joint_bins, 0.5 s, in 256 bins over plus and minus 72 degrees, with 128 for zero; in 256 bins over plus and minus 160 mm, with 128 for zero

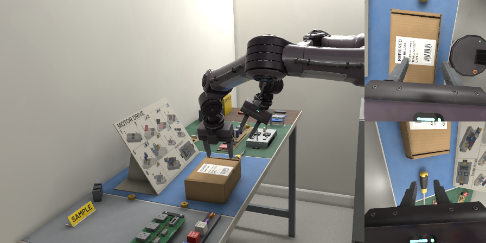R joints 92 45 -99 112 -71 -27 64, 532 -155 170, 47 0 -88, 88 0 47, 34. L joints 101 18 -118 74 -50 26 64, 581 23 149, 1 -34 -94, -100 0 0, 69. Torso joints 843. Base. Camera 209 1130 616, 40 -87 -28, -92 -39 -8

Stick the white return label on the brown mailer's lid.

128 128 128 128 128 128 129 185 144 157 124 155 122 130 121 186 129 128 128 128
